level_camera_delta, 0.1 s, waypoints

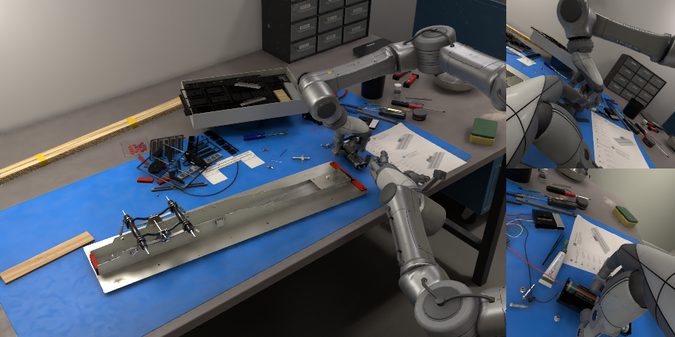R 242 926 1391, -3 99 10, 95 -1 32, 14, tips 16 30 122, 18 72 123, 7 48 68, -11 47 60. L 356 871 1241, 47 31 82, 83 14 -53, 104, tips 9 10 133, 25 -112 135, 6 -113 135, -11 -113 131. Camera 1696, -1 57 82, 100 2 0

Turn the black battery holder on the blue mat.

R500508496499503501486t501510497i502488495m500499500r500499500 L500500500
